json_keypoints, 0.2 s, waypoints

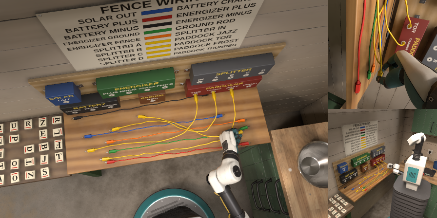R 373 -413 55, 19 -83 -52, 97 25 -4, 2, tips 16 35 125, 16 59 126, 7 45 63, -10 42 56, -22 42 51. Base. Camera 265 -35 1293, 25 -10 -96, -36 -93 0
{"arm": {"points": [349.8, -313.1, 116.7, 362.2, -415.9, 55.0, 384.0, -410.3, 54.2], "thumb": [15.6, 34.5, 124.9], "index": [15.6, 59.1, 125.8], "middle": [6.6, 44.9, 62.6], "ring": [-10.2, 41.9, 56.3], "little": [-21.9, 41.6, 51.3]}, "base": [0.0, 0.0, 0.000]}

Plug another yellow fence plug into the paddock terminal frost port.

{"arm": {"points": [370.4, -337.1, 159.5, 373.9, -440.4, 97.7, 393.0, -435.8, 94.3], "thumb": [15.6, 47.5, 120.9], "index": [17.6, 46.1, 121.8], "middle": [6.6, 45.1, 62.3], "ring": [-10.2, 42.9, 55.3], "little": [-21.4, 41.0, 51.9]}, "base": [0.1, -0.2, 0.000]}
